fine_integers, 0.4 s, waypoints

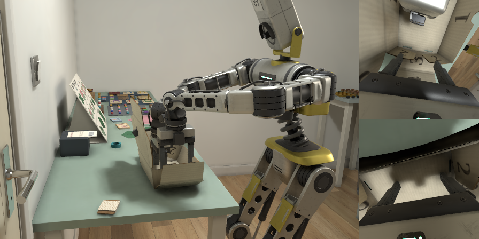R 514 -7 15, 1 0 -100, -1 -100 0, 103. L 493 138 84, -5 0 -100, -100 1 5, 80. Base. Camera 799 1144 497, -29 -93 -25, -96 29 3
51407,-669,1476,-31410,173,-139,10326,49333,13802,8396,21842,-22028,-511,8006,0,0,0

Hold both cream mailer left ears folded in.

51458,-796,-110,-31403,391,-18,10356,50091,13756,6516,22251,-22248,-15,6709,-3,3,-3
